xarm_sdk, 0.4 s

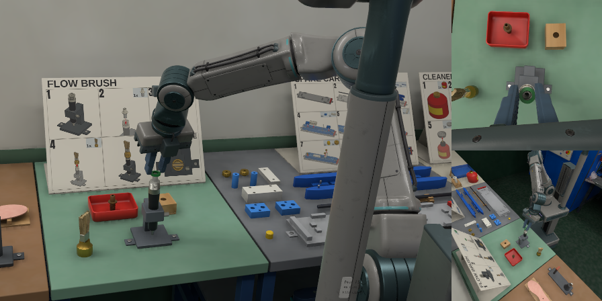R 482 385 184, 37 15 -92, 37 -93 0, 20. Base. Camera -717 408 730, 91 -13 -38, -11 -99 8
arm.set_servo_cartesian([482.1, 384.6, 184.5, -179.9, -23.5, 21.9])
arm.set_gripper_position(158)
base.move(0.0, 0.0, 0.0)

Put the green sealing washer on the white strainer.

arm.set_servo_cartesian([483.7, 385.2, 184.2, -179.9, -23.5, 21.9])
arm.set_gripper_position(121)
